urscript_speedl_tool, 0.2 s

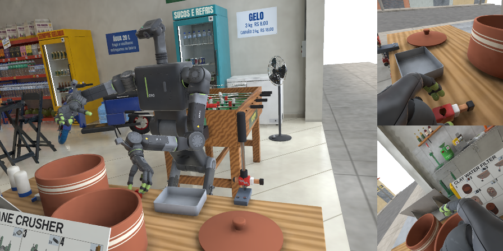R -484 210 1121, 71 26 -65, -68 0 -74, 96, tips 15 -12 123, 23 106 124, 6 106 125, -10 40 67, -21 39 60. L -261 510 1030, -30 82 -49, -85 0 53, 48, tips 16 -15 124, 23 -77 126, 7 -77 125, -10 -41 60, -22 -40 54. Base. Camera 556, -2 25 97, 100 10 0

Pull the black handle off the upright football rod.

speedl(in_tool([0.000, 0.000, 0.000, 0.00, 0.00, 0.00]), a=5) # right
rq_move(0) # right
set_thumb([0.000, 0.000, 0.000]) # right
set_index([0.000, 0.000, 0.000]) # right
set_middle([0.000, 0.000, 0.000]) # right
set_ring([0.000, 0.000, 0.000]) # right
set_little([0.000, 0.000, 0.000]) # right
speedl(in_tool([0.056, -0.001, -0.077, -0.01, 0.00, 0.02]), a=5) # left
rq_move(141) # left
set_thumb([0.000, -0.021, 0.002]) # left
set_index([0.000, 0.017, 0.002]) # left
set_middle([0.000, 0.016, 0.000]) # left
set_ring([0.000, 0.005, 0.004]) # left
set_little([0.002, 0.002, 0.009]) # left
set_base([0.000, 0.000, 0.00])
